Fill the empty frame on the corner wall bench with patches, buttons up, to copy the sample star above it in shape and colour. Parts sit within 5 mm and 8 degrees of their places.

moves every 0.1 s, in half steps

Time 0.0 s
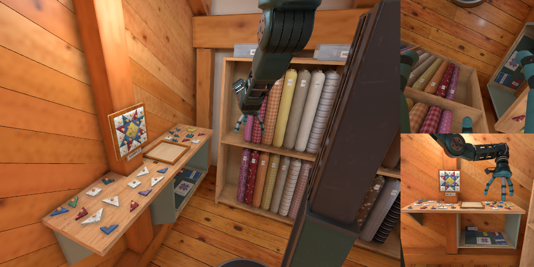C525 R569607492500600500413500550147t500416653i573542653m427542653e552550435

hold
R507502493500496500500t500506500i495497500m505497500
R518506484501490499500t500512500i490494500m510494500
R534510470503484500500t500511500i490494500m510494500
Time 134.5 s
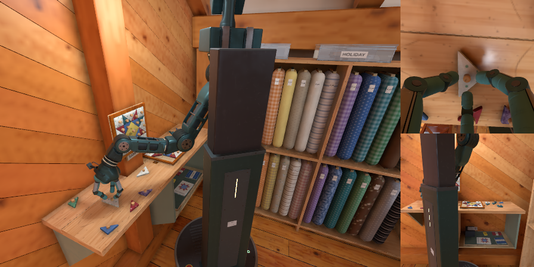C525 R405648403492600503576504564026t500479652i519511652m482511652e481601443

R500532500t500501500i499499500m502499500
R503520500t500506497i492496496m508496496
R500510500t500504500i496498500m503498500
Rt500506499i494497498m505497499
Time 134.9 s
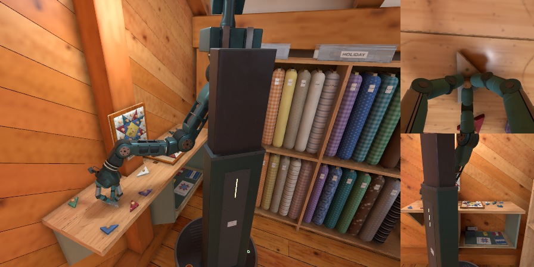C525 R405652403492600503576505564010t500486652i512507651m489506650e481601443

Rt500508496i489494494m509495495
Rt500513492i484491489m515491490
R499502501t500512493
R500490500i485491491
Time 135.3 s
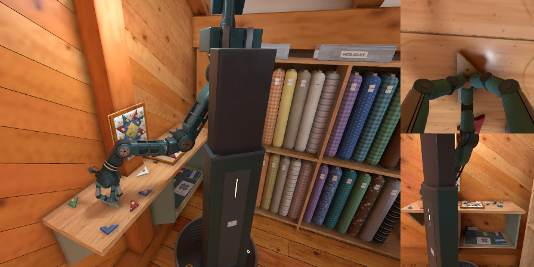C525 R405652403492600503576505564008t500487651i511506651m490506650e481601443

R501476501
R508458506
R518452514
R535462528
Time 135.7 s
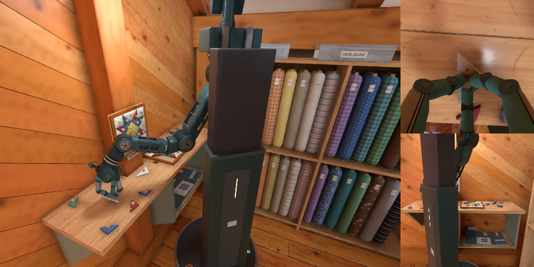C525 R406645405491600503576505564008t500487651i511507651m490506650e482602444

R551474540503500500500
R569484554504500502500
R581486562503502503500
R588488566503504503500
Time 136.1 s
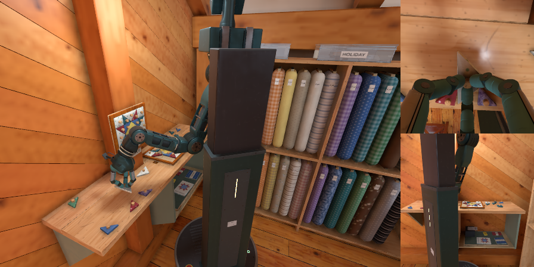C525 R420640415489599504577505564008t500487651i511507651m490506650e494609451

R586490571501504501500
R582494577501504501500
R573496585500506500500
R561496593500506500500
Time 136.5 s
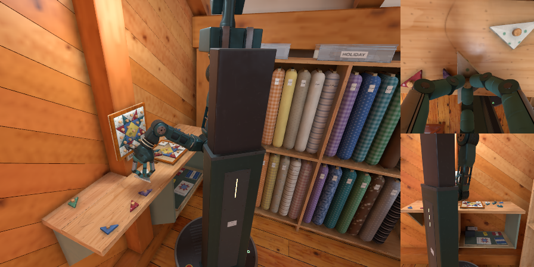C525 R437638431488599505579507562008t500487651i511507651m490506650e512614460

R553496600499506499500
R548498602499506499500
R543498603
R540500603499504501500
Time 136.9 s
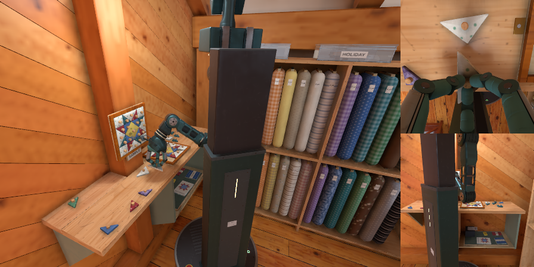C525 R447638452488599503581508558008t500487651i511507651m490506650e525615465

R539502604499504501500
R530504607499504501500
R519504609500504500500
R492508606500502497500
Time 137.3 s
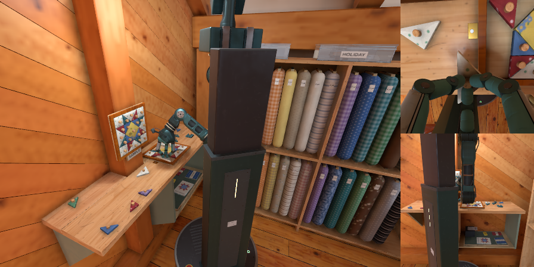C525 R454638474486599502582511556008t500487651i511507651m490506650e530614462

R465510600502498496500
R446510577503494495500
R439508549503492492500
R450506525505494493500
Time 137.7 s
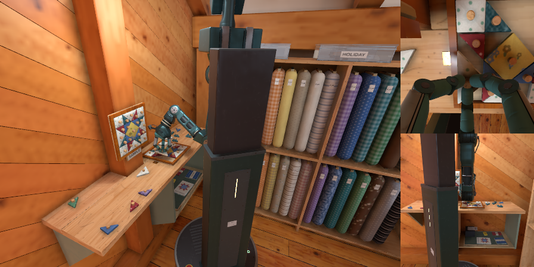C525 R444640490490599502581507559008t500487651i511507651m490506650e515614469

R465502512504496496500
R484500503
hold
R500500500
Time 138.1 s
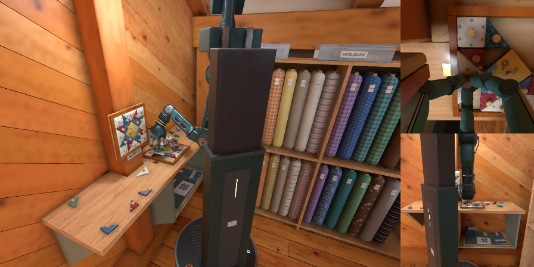C525 R440640492492600504580504560008t500487651i511507651m490506650e510613472

hold
R500504500
R506520498500498500500i484492491m514493492
R510536496i484492491m514493492
R507532496500498500500i484492491m514493492
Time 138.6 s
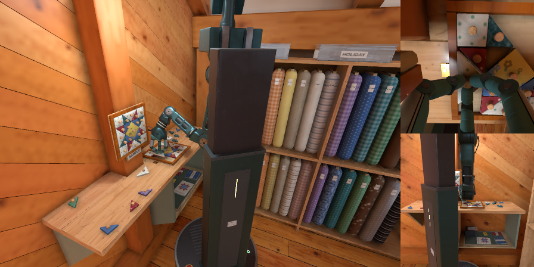C525 R441644491492600503579504561008t500487651i511506651m490506650e512614470

R503518500i484492490m515493491
R500512500i484492490m515493491
R500514500i484492490m515493491
R496512498i484493490m515493491
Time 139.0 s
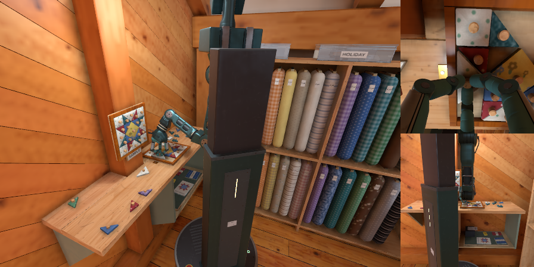C525 R441648491492600504579504562008t500487651i511506651m490506650e514614470

R493510501i484493491m515493492
R494508500i484493491m515493492
R499508501i484493491m515493492
Ri484493490m515493491
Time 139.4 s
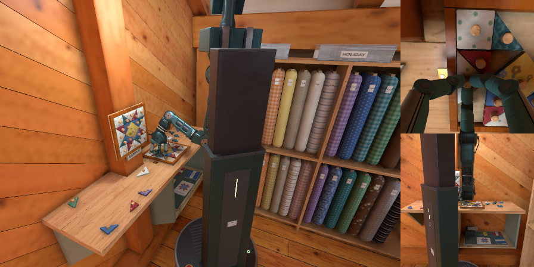C525 R440650491492600504579504562008t500487651i511507651m490506650e514614470

Ri484493490m514493491
Ri484493490m514493491
Ri484493490m514493492
Rt500509496i488494493m511495494
R500502500t500503499i496498498m504498498
R500502500500502500500t500499500i501500500m499500500
Rt500499500
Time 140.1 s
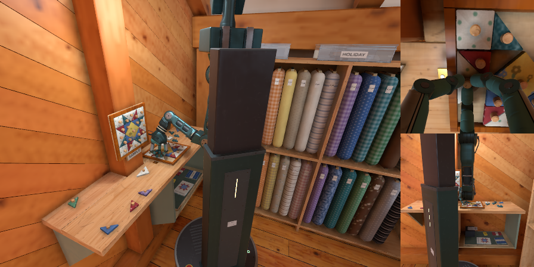C525 R440650491492600504579504561010t500486652i513507651m490506650e514614470

R500500500500500500500t500498500i501501500m498501500
R500498500t500498500i502501500m498501500
R500494500t500494500i505503500m494504501
R500482500t500491500i508505500m490506501
R501472501t500492501i507504501m491505502
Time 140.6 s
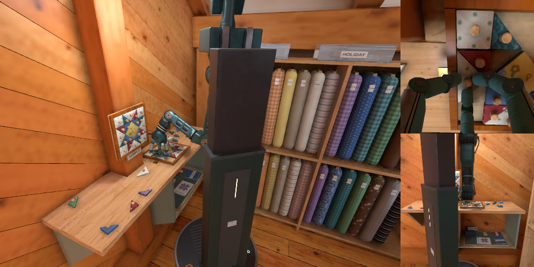C525 R440648491492600504579504561022t500480652i517510651m484509651e513614470

R513466502500498500500i505503501
R527466503499496501500t500498501
R547474493496496504500
R560482477494494508500t500499500m499501500
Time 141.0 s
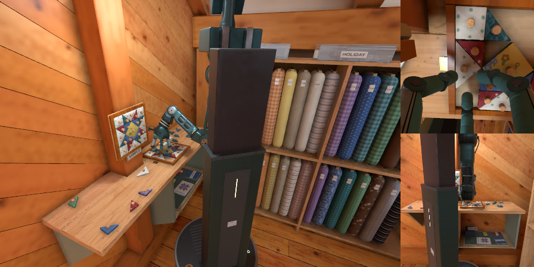C525 R445642491490599502578507563033t500475653i522513652m479512652e515614469

R559486446497486508500
R549488417498480507500
R520492399499476501500
R494498393500474497500
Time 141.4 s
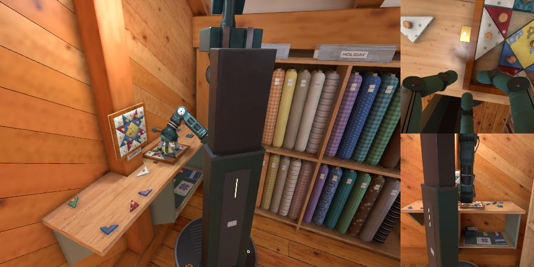C525 R455639476485599499569511572034t500474653i522513652m478513652e527614462

R470502393499474496500
R458502395498476494500
R451502396498476494500
R450502395499476496500
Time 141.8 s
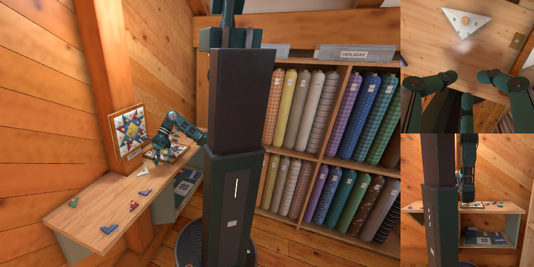C525 R448639454489599497555508583034t500474653i522513652m478513652e522615465

R450502395499478496500
R450500395499478496500
R451500396499478496500
R453500395499478496500
